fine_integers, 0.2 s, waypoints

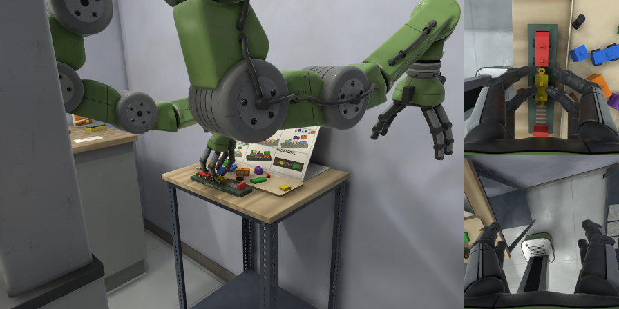R 592 -289 205, 14 9 -99, -19 -97 -12, 126, tips 18 -74 147, 18 74 147, -18 74 147, -18 -74 147. L 468 242 48, -3 31 -95, 100 0 -3, 34, tips 18 25 147, 18 -25 147, -18 -14 144, -18 14 144. Base. Camera -179 -492 389, 67 68 -28, 70 -71 -4
59213,-28863,20457,-30156,3046,-1924,12610,1842,-7383,14668,1842,7365,14673,-1842,7365,14673,-1842,-7364,14674,46755,24230,4806,-20390,-20355,-3006,3430,1842,2511,14658,1842,-2519,14668,-1842,-1380,14431,-1842,1419,14430,0,0,0

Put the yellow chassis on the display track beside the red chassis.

59201,-28875,20478,-30174,3047,-1981,12610,1842,-7381,14669,1842,7362,14675,-1842,7362,14675,-1842,-7362,14675,46755,24230,4606,-20403,-20370,-3007,3431,1842,2516,14656,1842,-2525,14663,-1842,-121,13833,-1842,219,13931,24,4,-6
